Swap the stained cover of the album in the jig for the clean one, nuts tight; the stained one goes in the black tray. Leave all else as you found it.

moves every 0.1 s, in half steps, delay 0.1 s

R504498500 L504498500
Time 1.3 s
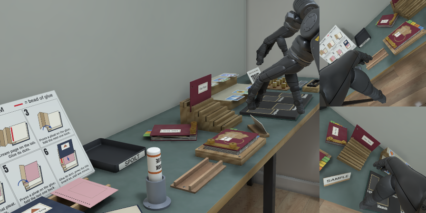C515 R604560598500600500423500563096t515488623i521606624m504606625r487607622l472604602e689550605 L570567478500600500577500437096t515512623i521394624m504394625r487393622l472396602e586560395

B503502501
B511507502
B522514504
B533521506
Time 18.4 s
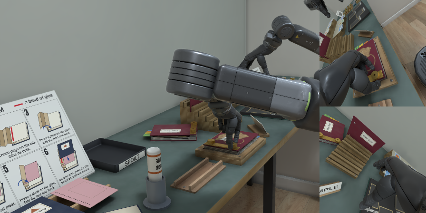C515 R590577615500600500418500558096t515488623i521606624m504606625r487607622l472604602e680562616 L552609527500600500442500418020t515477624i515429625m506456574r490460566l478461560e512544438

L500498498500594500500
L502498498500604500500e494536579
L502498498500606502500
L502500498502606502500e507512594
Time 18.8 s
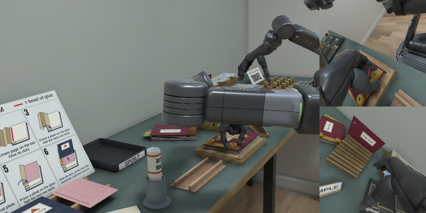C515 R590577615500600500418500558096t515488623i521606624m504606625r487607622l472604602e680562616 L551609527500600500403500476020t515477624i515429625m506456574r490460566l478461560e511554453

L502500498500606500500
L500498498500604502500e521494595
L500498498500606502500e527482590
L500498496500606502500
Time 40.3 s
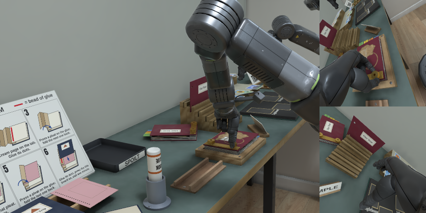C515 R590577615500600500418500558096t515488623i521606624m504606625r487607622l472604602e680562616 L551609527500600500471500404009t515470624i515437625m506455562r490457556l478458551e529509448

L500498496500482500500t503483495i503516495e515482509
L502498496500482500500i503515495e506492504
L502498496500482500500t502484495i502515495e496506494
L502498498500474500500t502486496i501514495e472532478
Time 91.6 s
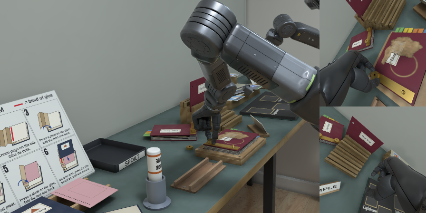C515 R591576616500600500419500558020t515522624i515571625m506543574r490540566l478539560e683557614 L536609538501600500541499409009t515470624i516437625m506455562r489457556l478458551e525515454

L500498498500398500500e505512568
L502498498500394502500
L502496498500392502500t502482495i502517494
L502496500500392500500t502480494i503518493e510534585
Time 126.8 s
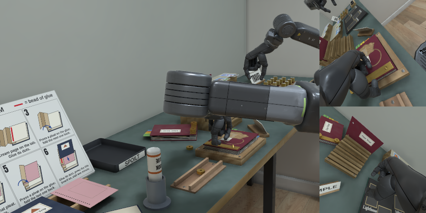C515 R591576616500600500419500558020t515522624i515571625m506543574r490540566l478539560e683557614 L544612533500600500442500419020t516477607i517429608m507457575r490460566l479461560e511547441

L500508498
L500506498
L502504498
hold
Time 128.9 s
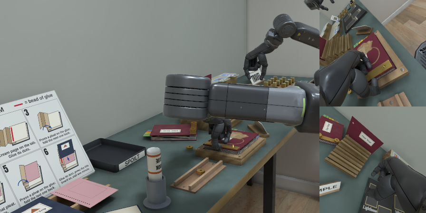C515 R591576616500600500419500558020t515522624i515571625m506543574r490540566l478539560e683557614 L544615533500600500442500419010t517471607i517435608m507457575r490460566l479461560e511548441

Lt501495498i501504498m500500497r500500497
Lt501493498i501506498m500500497r500500497l501500497
Lt500503501i500501501m500500502r500500502l500500501
Lt500501500m500500502r500500502
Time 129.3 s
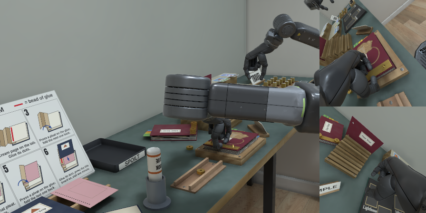C515 R591576616500600500419500558020t515522624i515571625m506543574r490540566l478539560e683557614 L544615533500600500442500419008t518469605i518436606m507457571r490460563l479461557e511548441

Lt500498499i500504499m500500499r500499499l500499500
Lt501493498i501507497m500500497r500500497l501500497
Lm500500497r500500497l501499497
Lt500493498i501507497m500500497r500500497l501499498
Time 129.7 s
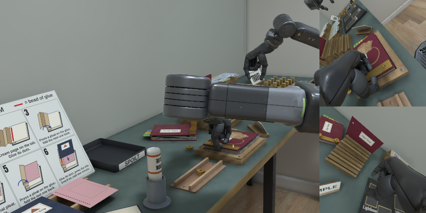C515 R591576616500600500419500558020t515522624i515571625m506543574r490540566l478539560e683557614 L544615533500600500442500419007t518469606i518437607m507457571r490460563l479460557e511548441

Lm500500497r500500497l500500498
Li501508497m500500497r500500497l500500498
Lt501492497m500500497r500500497l500500498
hold
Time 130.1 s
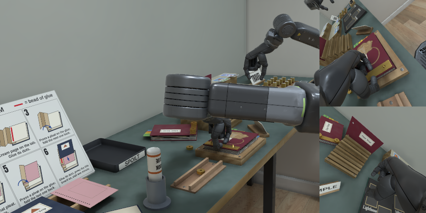C515 R591576616500600500419500558020t515522624i515571625m506543574r490540566l478539560e683557614 L544615533500600500442500419007t518469606i518437608m507457567r490460559l479460554e511548441

Lm500500497r499499498l500499498
L502496498
L502490498
L500484498m500499499r500499499l500499499
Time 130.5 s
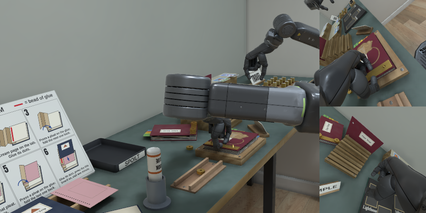C515 R591576616500600500419500558020t515522624i515571625m506543574r490540566l478539560e683557614 L544614533500600500442500419007t518469606i518437608m507457564r490459557l478459552e511548441

L500480498
L500474494
L495462488r500498499
L484462471
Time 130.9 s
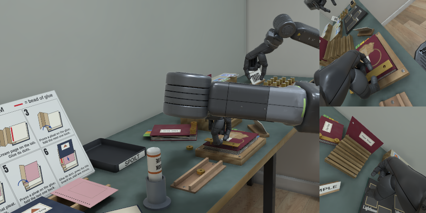C515 R591576616500600500419500558020t515522624i515571625m506543574r490540566l478539560e683557614 L544610532500600500442500419008t518469607i518437608m507456563r490458556l478458551e512546439

L466484442e509502435
L452510423
L452530421
L461544439
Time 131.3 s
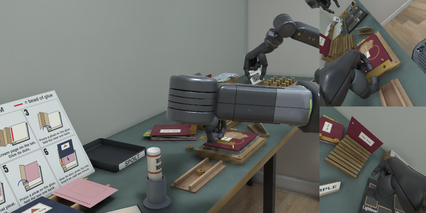C515 R591576616500600500419500558020t515522624i515571625m506543574r490540566l478539560e684556614 L535608520500600501442501419008t518469607i518437608m507456563r490457556l478458551e514550423

L482548469
L495542492
L502528500
L502516498
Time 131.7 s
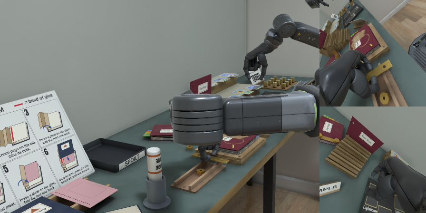C515 R591576616500600500419500558020t515522624i515571625m506543574r490540566l478539560e684556614 L532618514501600500442500419008t518469607i518437608m507456563r490457556l478458551e514555421

hold
hold
hold
hold
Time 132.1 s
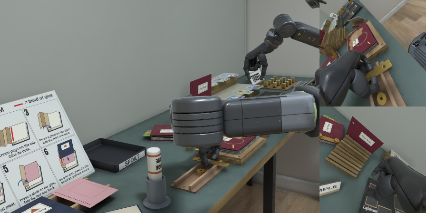C515 R591576616500600500419500558020t515522624i515571625m506543574r490540566l478539560e684556614 L532620514500600500442500419008t518469606i518437608m507456563r490457556l478458551e514555420

hold
L502500500
hold
L500500500
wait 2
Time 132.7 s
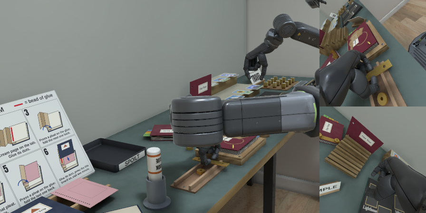C515 R591576616500600500419500558020t515522624i515571625m506543574r490540566l478539560e684556614 L532620514500600500442500419008t518469606i518437608m507456563r490457556l478458551e514555421

Lt500493497i501506497
Lt500497499i501503499
Lt500501500i500499500
hold
Lt500502500i499498500
Lt500503500i500497500
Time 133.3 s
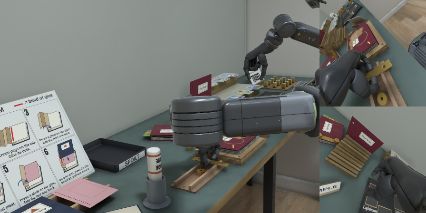C515 R591576616500600500419500558020t515522624i515571625m506543574r490540566l478539560e684556614 L532620514500600500442500419009t518470606i518436608m507456563r490457556l478458551e514555421

L502496498t499506500i499495500m500501503r500501502l500501501
Lt499506500i499494500m500500506r500504504l501502505
Li499495500m500501507r500501505l500501503
Lm500500506r500501503l501501505
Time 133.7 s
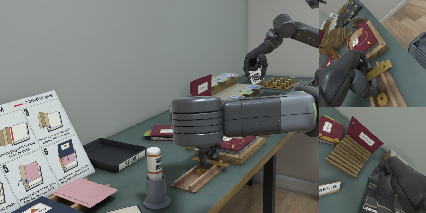C515 R591576616500600500419500558020t515522624i515571625m506543574r490540566l478539560e684556614 L532620514500600500442500419018t517476606i517430608m507456568r490459559l478460554e514555421

Lm499500505r500499504l501501504
hold
L502496498m500500502r500500503l500500502
L502480500e500486500
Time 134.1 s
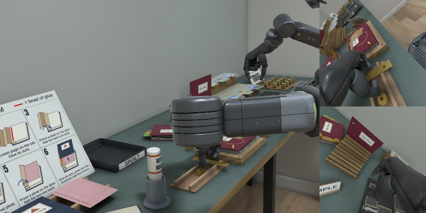C515 R591576616500600500419500558020t515522624i515571625m506543574r490540566l478539560e684556614 L532620514500600500442500419020t517477606i517428608m506456573r490459563l479461558e514555421

L504462500500496500500r500500502l500500501e502478500
L521454507500486502500r500500502
L541452513500472500500r500501501
L551458516500466500500
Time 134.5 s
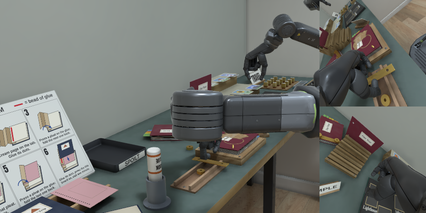C515 R591576616500600500419500558020t515522624i515571625m506543574r490540566l478539560e683557615 L533613515500600500446500416020t517477606i517428608m506457574r490459565l479461559e515551420

L551462518500464500500
L541470517500470500500
L529480512500478500500
L516488505502488500500e502482506
